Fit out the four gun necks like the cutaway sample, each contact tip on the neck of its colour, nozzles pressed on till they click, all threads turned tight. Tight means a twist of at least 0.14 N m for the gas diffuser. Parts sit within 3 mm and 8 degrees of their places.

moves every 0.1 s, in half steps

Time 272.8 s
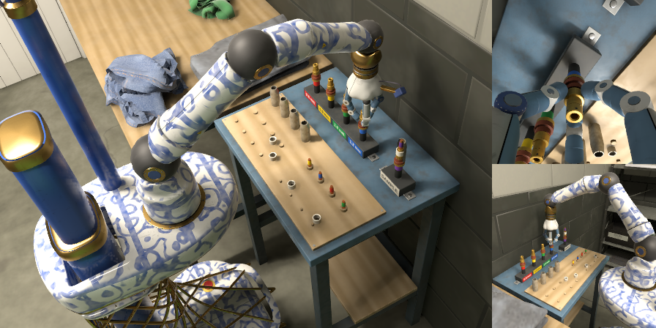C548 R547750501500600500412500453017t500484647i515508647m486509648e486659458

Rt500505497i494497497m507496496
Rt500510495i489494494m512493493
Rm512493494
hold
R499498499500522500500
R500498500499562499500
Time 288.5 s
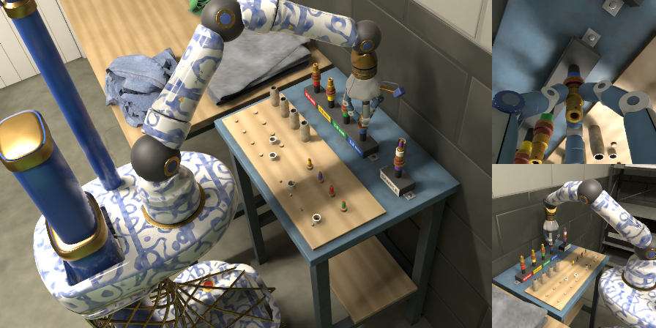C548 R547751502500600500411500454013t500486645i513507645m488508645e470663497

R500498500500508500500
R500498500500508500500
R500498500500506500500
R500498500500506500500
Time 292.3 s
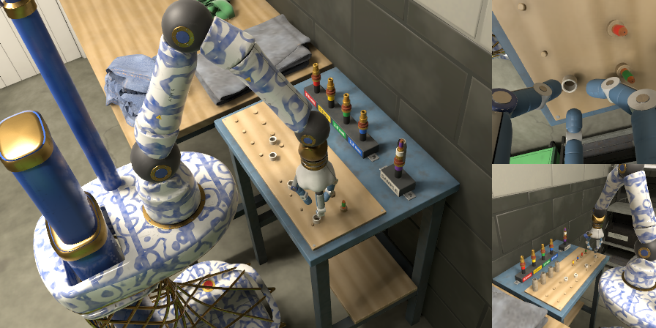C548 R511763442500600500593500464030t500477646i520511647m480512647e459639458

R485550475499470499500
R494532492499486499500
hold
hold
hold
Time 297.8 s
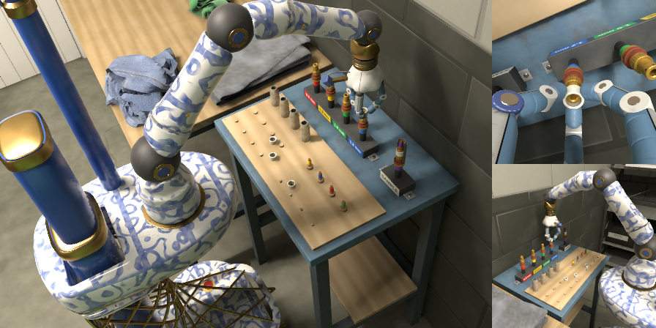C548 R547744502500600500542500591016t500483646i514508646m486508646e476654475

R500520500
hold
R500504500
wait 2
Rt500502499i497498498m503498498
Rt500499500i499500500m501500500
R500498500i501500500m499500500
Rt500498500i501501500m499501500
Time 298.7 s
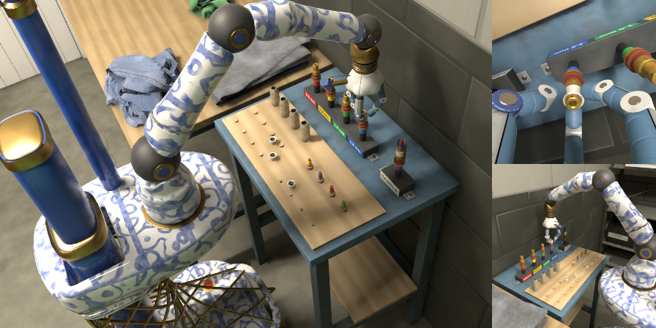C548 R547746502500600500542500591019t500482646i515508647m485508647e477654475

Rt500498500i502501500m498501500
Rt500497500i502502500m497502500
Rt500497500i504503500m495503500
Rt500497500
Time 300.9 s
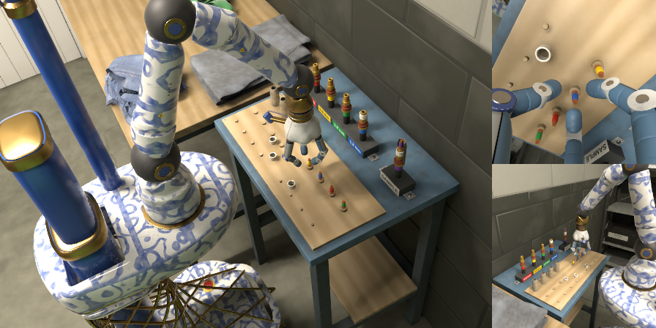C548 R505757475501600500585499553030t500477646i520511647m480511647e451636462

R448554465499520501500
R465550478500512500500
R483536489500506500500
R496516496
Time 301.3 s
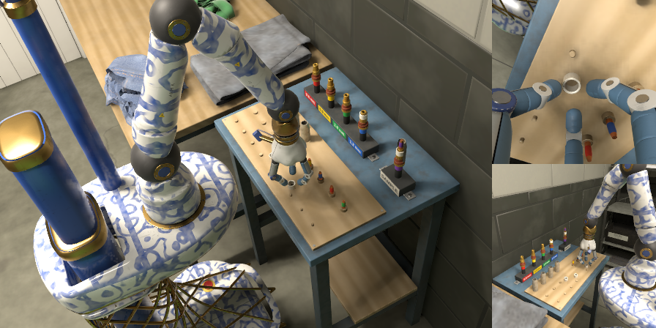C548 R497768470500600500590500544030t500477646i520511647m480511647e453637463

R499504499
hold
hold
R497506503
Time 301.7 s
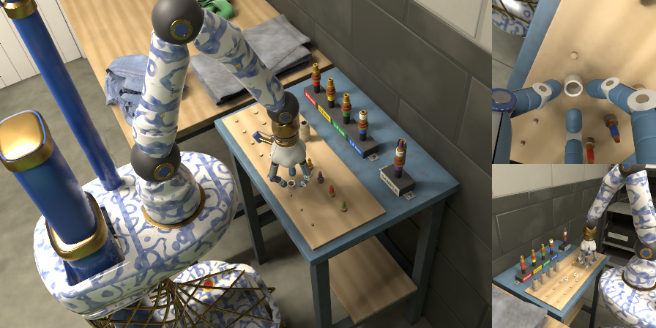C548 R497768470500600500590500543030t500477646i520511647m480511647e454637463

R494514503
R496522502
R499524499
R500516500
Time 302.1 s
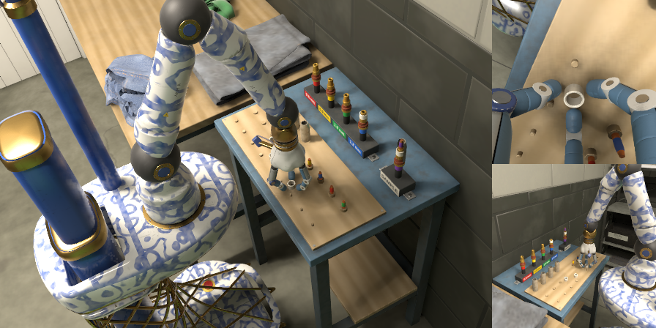C548 R496773470500600500590500543030t500477646i520511647m480511647e457639464

hold
hold
hold
Rt500504500i496497500m504498500
hold
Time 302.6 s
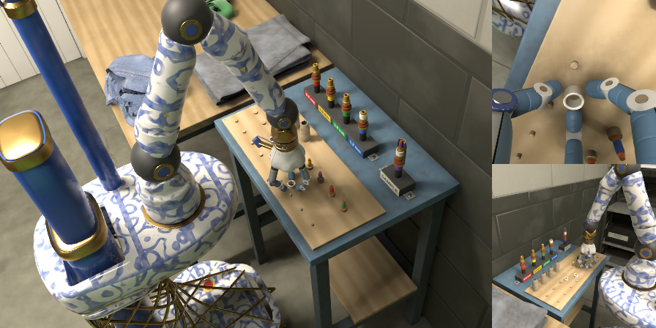C548 R496773470500600500590500543027t500479646i518510647m481511647e458639465

Rt500504500i496497500m504498500
Rt500504500i495498500m505497500
Rt500504500i495498500
Rt500504500i495498500m505497500
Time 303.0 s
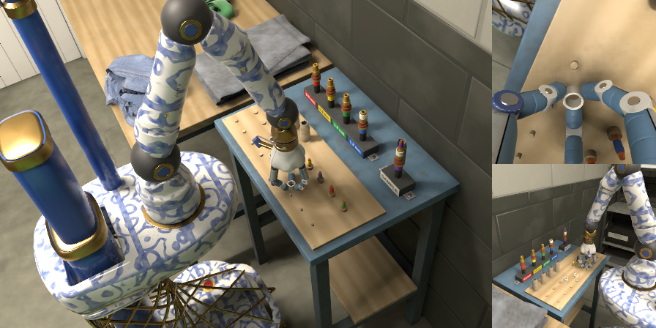C548 R496773470500600500590500543018t500483647i514508647m485509647e458639465

Rt500502499i497498498m503498498
Rt500505497i493496495m508496495
R499496499
R500482500
R500468500i494497497m506496497
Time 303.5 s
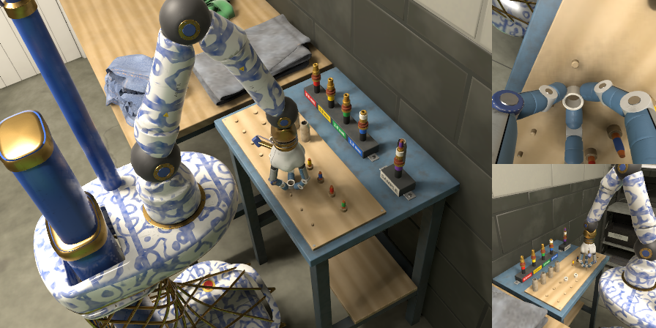C548 R496771470500600500590500543016t500483646i514507646m486508646e456638464

R500458500
R506450508500498500500
R519440524500490500500
R534436540499482501500
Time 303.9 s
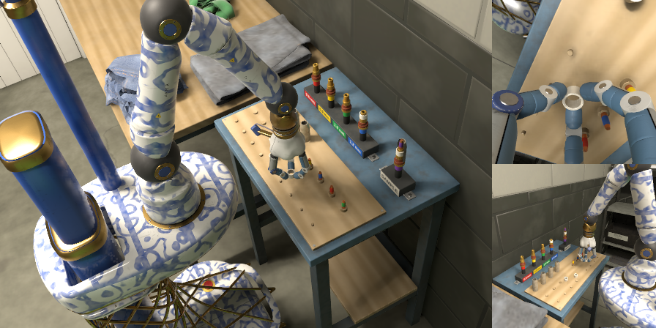C548 R498761472501600500589499546017t500483646i514507646m486508646e448635461

R547440555499476501500
R555446566501472501500
R563452573501470501500
R564456575500468500500
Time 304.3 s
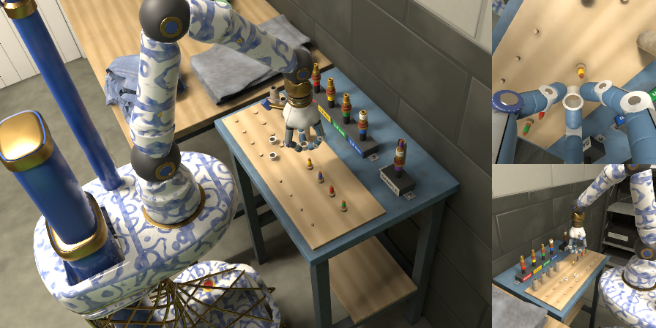C548 R508749484500600500579500562017t500483646i514507646m486508646e450636464

R563460576500466500500
R563462576501466499500
R564466578501466499500
R564470578501468499500e543532541
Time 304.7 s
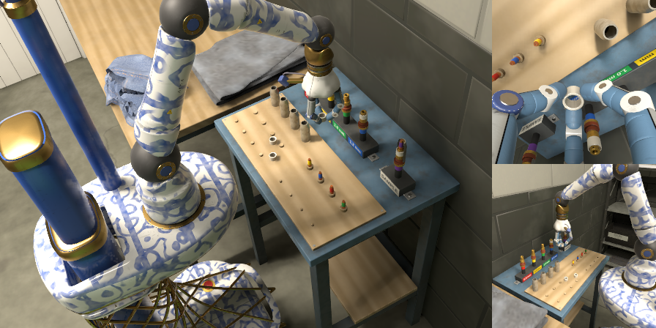C548 R522741500500600499562501579017t500483646i514507646m486508646e458640470

R566472579503470500500
R564478575501474499500
R558488566501478499500
R542504551501484499500
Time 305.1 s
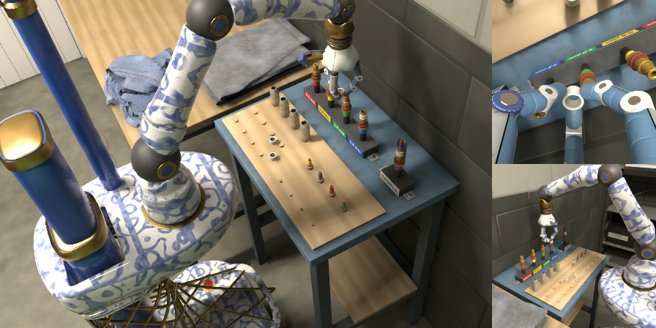C548 R535736515500600499545501589017t500483646i514507646m486508646e468649479

R525522529501490499500
R510526512
hold
R500504500
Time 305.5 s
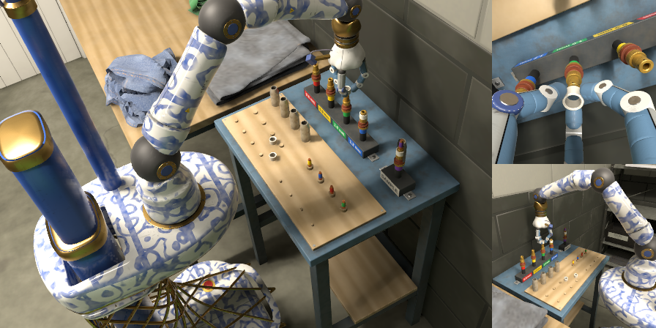C548 R538740519500600500541500591017t500483646i514507646m486508646e472653482

hold
hold
R500504500
R497508500
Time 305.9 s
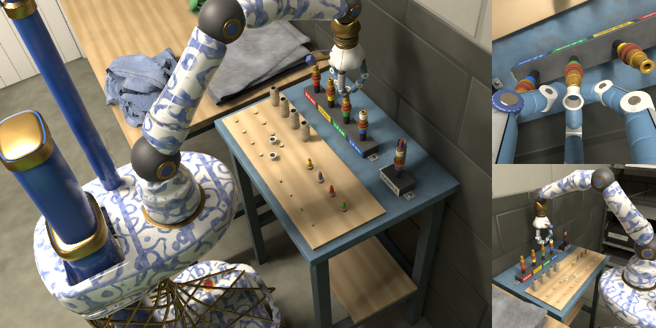C548 R538741519500600500541500591017t500483646i514507646m486508646e472653481

R499512501
R500512500
R500516500
R499518499
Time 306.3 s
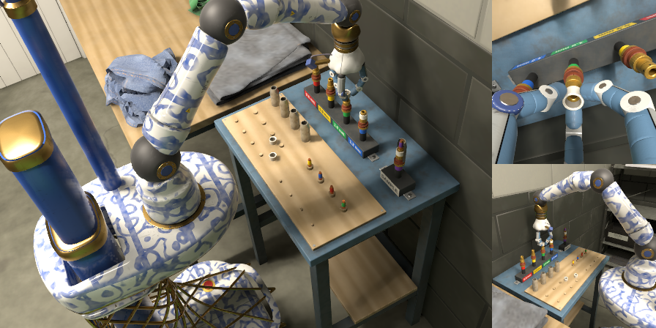C548 R538744520500600500541500591017t500483646i514507646m486508646e472654482

R500520500
R500520500
hold
R500504500
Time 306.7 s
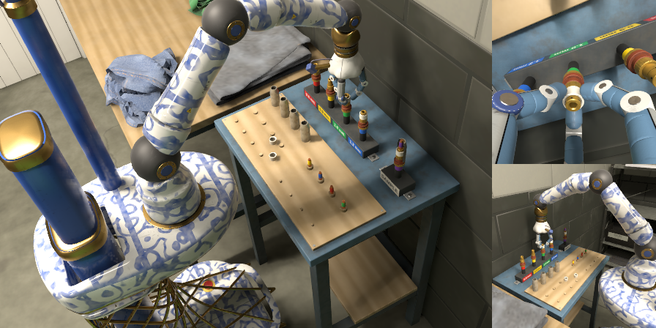C548 R538747520500600500541500591016t500483646i514507646m486508646e473655482

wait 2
Rt500504498i496497498m504497498
Rt500501499i499499499m501499499
Rt500499500i501500500m499500500
Rt500499500i501501500m499501500
Rt500498500i501501500m498501500
Rt500497500i502501500m498501500
Rt500496500i503502500m497502500
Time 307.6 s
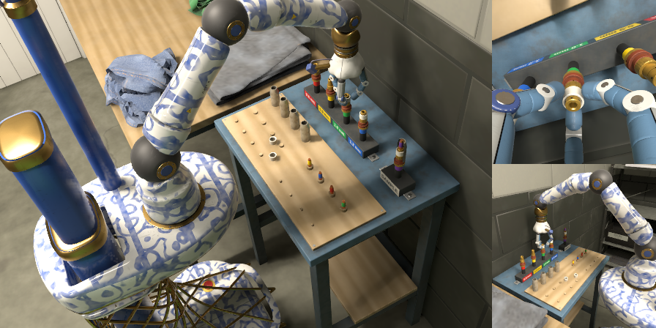C548 R538747520500600500541500591022t500480646i516509646m483509646e473655482

Ri504502500m497502500
Ri503502500m497502500
hold
R500498500
R500496500
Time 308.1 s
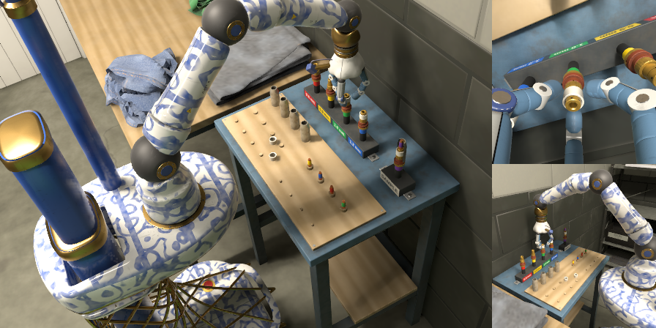C548 R538747520500600500541500591029t500478646i519511646m480511646e473655482

R500492500
R500476500
R496460496
R471460487500504500500t500499501
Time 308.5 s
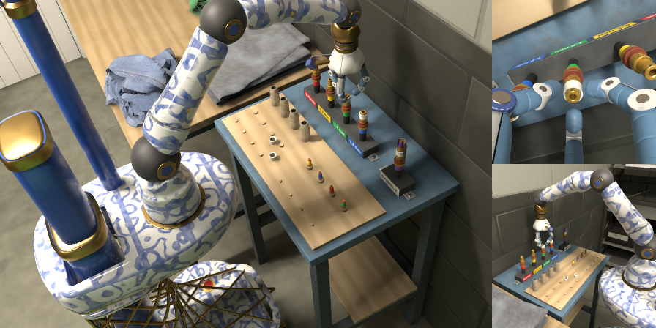C548 R538742519500600500541500591029t500478646i519511646m480511646e472653482

R444472475500506500500
R421494467500508500500
R410516461499512501500
R407534459499514501500
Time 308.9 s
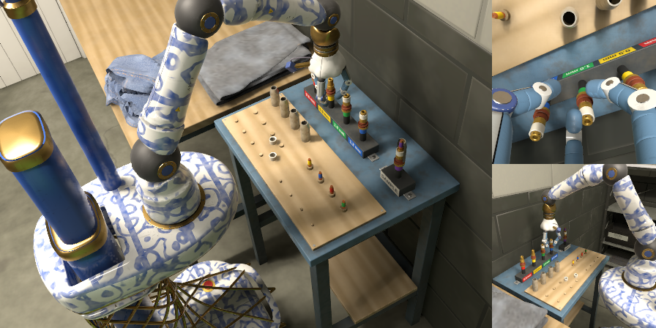C548 R523741513501600500547499588030t500477647i519511646m480511646e460644476

R407540459499514501500
R408544460500514503500
R410546461500514503500
R413550461499514501500
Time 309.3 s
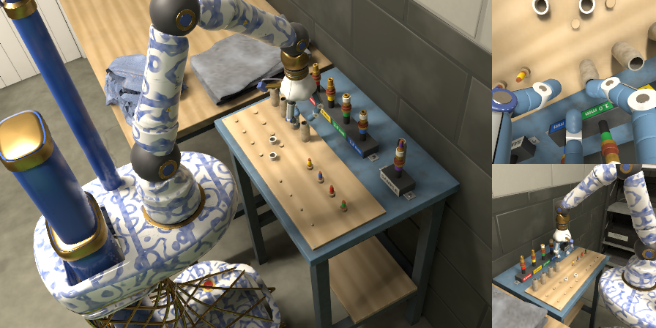C548 R504750505501600500556499583030t500477647i519511646m480511646e451638471

R416552461499512501500
R423554465499512501500
R434554471499510501500
R456552480499506501500
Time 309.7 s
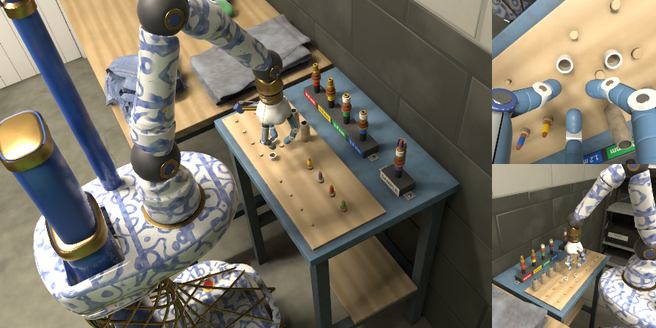C548 R488762498501600500562500578030t500477647i519511646m480511646e447636469

R474544489
R490528496501502501500
hold
R500500500500500500500
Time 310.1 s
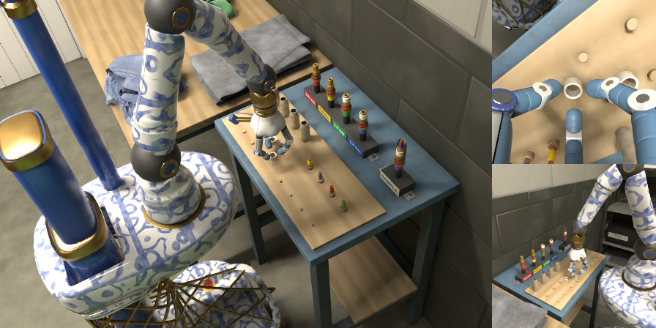C548 R485768497500600500564500577030t500477647i519511646m480511646e449637471

R500498500
hold
hold
R499508499
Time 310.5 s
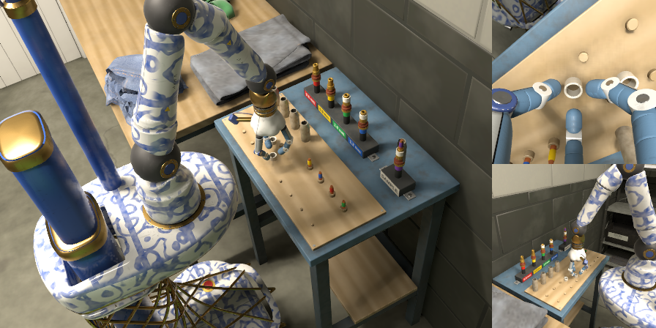C548 R485768497500600500563500577030t500477647i519511646m480511646e449637472

R500516497
R501522499
R500520500
R499514499
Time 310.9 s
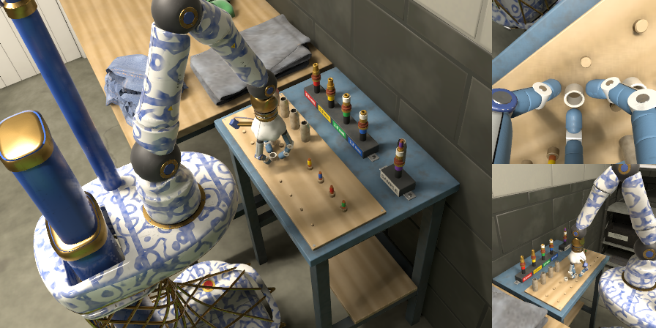C548 R485772496500600500563500577030t500477647i519511646m480511646e452639474

hold
R500500500
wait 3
Rt500506500i497498501m504498501
hold
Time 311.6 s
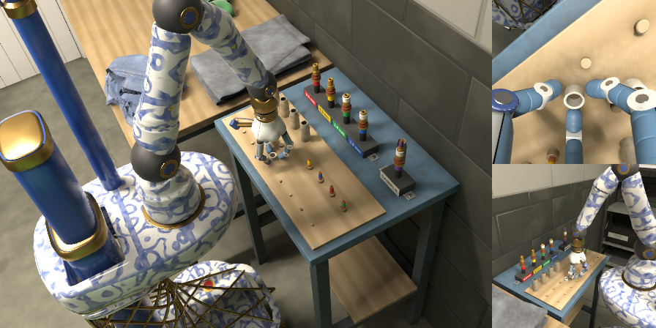C548 R485772496500600500563500577026t500479647i519510647m481511647e452639474

Rt500506499i496498500m504498500
Rt500506500i495497500m505497500
Rt500505500i495497500m505497500
Rt500502500i498499500m505497500
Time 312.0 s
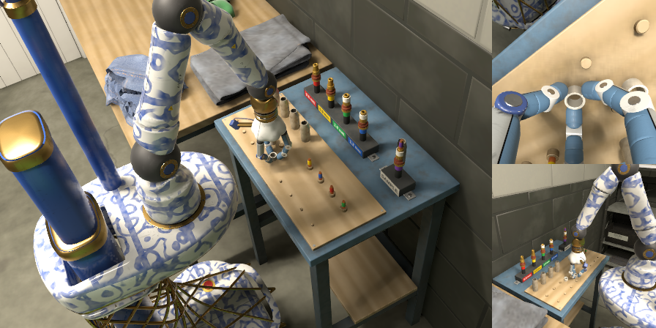C548 R485772496500600500563500577018t500484648i515508648m485509648e452639474

Rt500503498i496498497m504497497
Rt500505497i492496495m508495495
R500494500t500506497m507496495
R500482500
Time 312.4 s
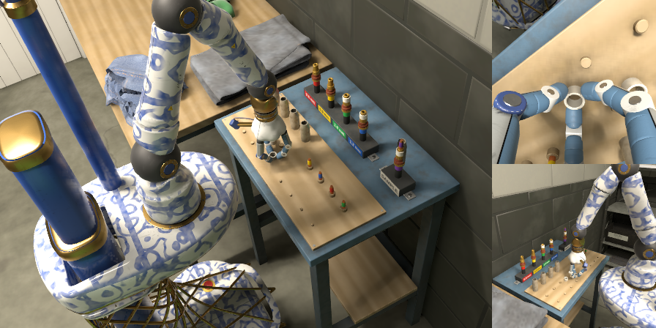C548 R485772496500600500563500577016t500485647i514508646m486508647e452639474

R500470500i493496497
R500460500
R509448508500498500500
R523434522500496500500
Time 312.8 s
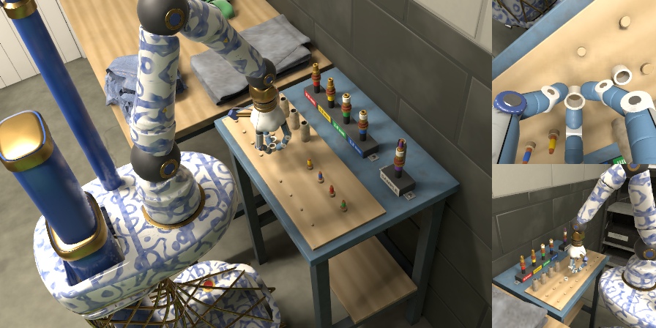C548 R486762497500600500563500578016t500485647i515508646m486508646e447636469

R542430540500492500500
R558434555500490500500
R571440565499488501500
R577446570499486501500
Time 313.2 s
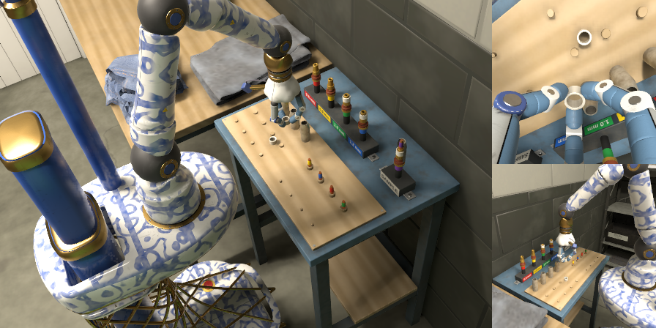C548 R498748509500600499557501582016t500485647i515508646m486508646e447636469

R580452573500484500500
R580458573501484499500e541530544
R581462574501486499500
R581466577501486499500
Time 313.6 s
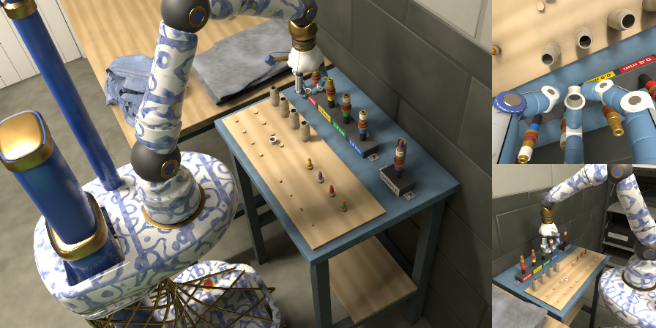C548 R515739524500600499548501588016t500485647i515508646m486508646e455642478

R580474573501488499500
R575484569503490500500
R559500554501492499500
R538520533
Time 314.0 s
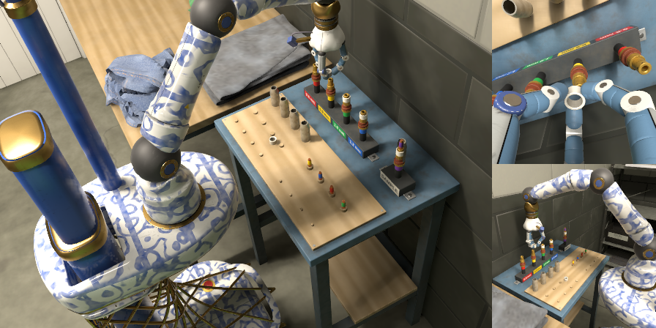C548 R529737536500600499542501591016t500485647i515508646m486508646e467653487

R516526515501498499500
R506516506
hold
hold
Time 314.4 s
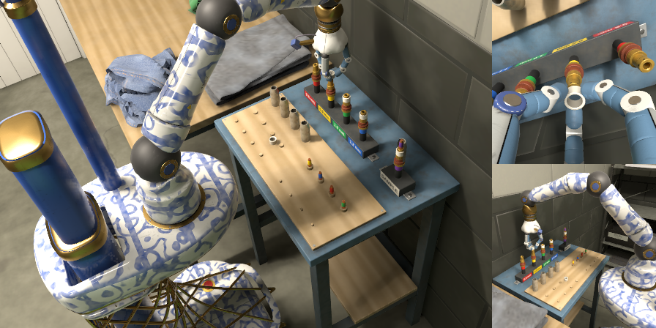C548 R530740537500600500541500591016t500485647i515508646m486508646e469656489

hold
R499502499
R497506497
R497510497m506496498
R499514499
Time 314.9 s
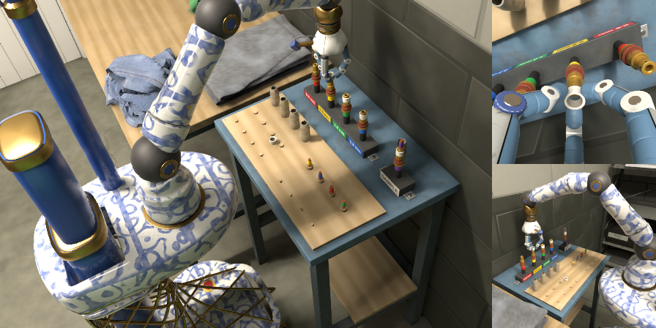C548 R529741537500600500541500591016t500485647i515508646m486508646e469656489

R500516500
R500518500
R500520500
R500520500
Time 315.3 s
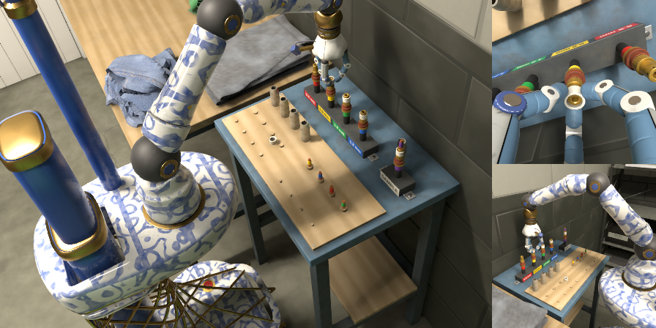C548 R529745537500600500541500591016t500485647i514508646m486508647e470657490

R499512499
R499504499
hold
hold
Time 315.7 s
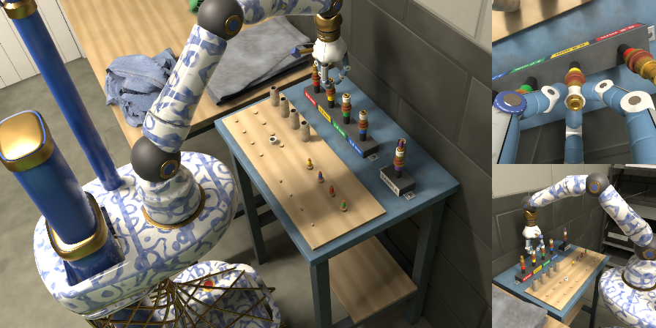C548 R529746537500600500541500591017t500485646i515508647m485508647e470657490

Rt500503498i497498498m503498498
Rt500501500i499500500m501500500
R500498500t500499500i501500500m499500500
Rt500498500i501501500m498501500
Rt500497500i502501500m498501500
R500500500t500497500i503501500m497501500
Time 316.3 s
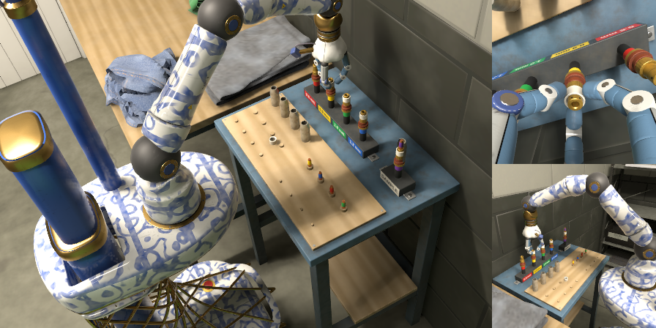C548 R529746537500600500541500591022t500482647i516509647m483510647e470657490

Rt500495500i504503500m496502500
Ri503502500
Rt500497500
Rm499501499
Rt500499500
R500498500
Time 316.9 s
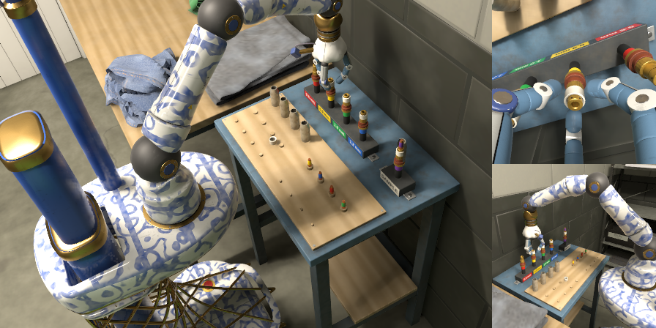C548 R529746537500600500541500591030t500477647i520511647m480511647e470657490

R500484500
R500464500
R483458489500496500500
R453470471500492500500
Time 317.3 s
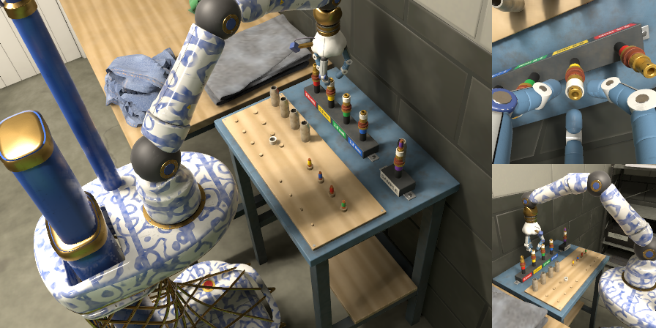C548 R528741536500600500541500591030t500477647i520511647m480512646e468654488

R425494457500490500500
R412518450500488500500
R410538447499486501500
R411548446499484501500
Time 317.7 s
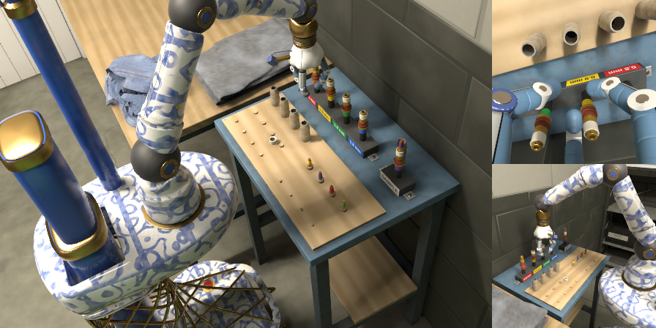C548 R511744527501600501533499595030t500477647i520511647m480512646e457644480

R412554447499484501500
R415558450499484501500
R421562452499484501500
R428562457499486501500
